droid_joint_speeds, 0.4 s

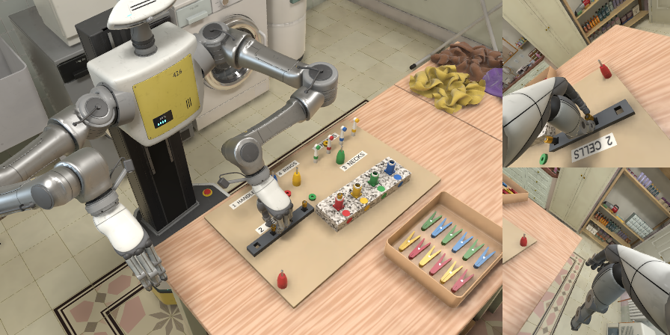R joints 54 89 -22 103 -98 85 -147, 567 -405 249, 0 0 -100, 100 -8 0, 104, tips 9 -10 133, 25 112 135, 7 113 135, -11 113 131. L joints 84 30 -79 112 49 -91 101, 616 -61 60, 0 0 -100, -100 -2 0, 5, tips 16 -36 134, 16 -67 136, 7 -47 80, -11 -43 72. Torso joints 623. Base. Camera 1128 -572 1076, -51 45 -73, 70 71 -6

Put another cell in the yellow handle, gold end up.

[0.00, 0.00, 0.00, 0.00, 0.00, 0.00, 0.00, 0.00, 0.000, 0.000, 0.000, 0.000, 0.000, 0.000, 0.000, 0.000, 0.000, 0.000, 0.000, 0.000, 0.04, 0.02, 0.05, 0.01, 0.06, -0.05, -0.01, 0.99, 0.001, -0.004, -0.003, 0.000, 0.007, -0.002, 0.000, 0.000, 0.000, 0.000, 0.000, 0.000, 0.000, 0.000, 0.000, 0.000]
